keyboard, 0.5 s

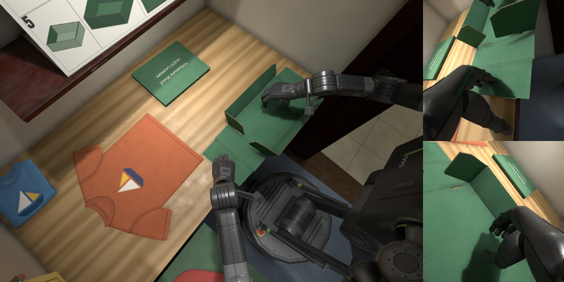R 294 809 462, -3 100 0, -95 -3 31, 36, tips 15 21 124, 21 72 125, 4 73 125, -12 73 122, -28 75 110. L 102 840 184, -1 100 1, -13 1 -99, 93, tips 15 7 124, 21 -101 126, 4 -101 125, -13 -102 122, -27 -100 105. Base. Camera 857, 6 93 36, 100 -6 0

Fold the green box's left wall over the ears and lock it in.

R> d2 f13 w1 l1 L> x1 middle 1 -2 -1
